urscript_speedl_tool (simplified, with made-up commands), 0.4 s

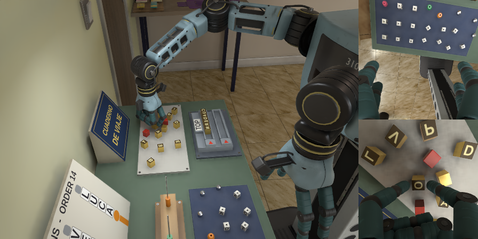R -117 600 742, 0 100 0, 81 0 -59, 23, tips 19 -20 131, 19 20 131, -19 -19 81, -19 12 105. L 191 413 285, 0 100 0, -21 0 98, 112, tips 19 66 131, 19 -66 131, -19 -66 131, -19 66 131. Base. Camera 1504, -2 62 79, 100 3 0

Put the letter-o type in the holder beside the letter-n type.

right: speedl(in_tool([0.000, -0.001, 0.007, 0.00, 0.00, 0.00]), a=5)
right: rq_move(215)
right: set_thumb([0.000, 0.010, 0.000])
right: set_index([0.000, -0.013, 0.001])
right: set_middle([0.000, 0.000, 0.000])
right: set_ring([0.000, 0.000, 0.000])
left: speedl(in_tool([0.000, 0.000, 0.000, 0.00, 0.00, 0.00]), a=5)
left: rq_move(0)
left: set_thumb([0.000, 0.000, 0.000])
left: set_index([0.000, 0.000, 0.000])
left: set_middle([0.000, 0.000, 0.000])
left: set_ring([0.000, 0.000, 0.000])
set_base([0.000, 0.000, 0.000])
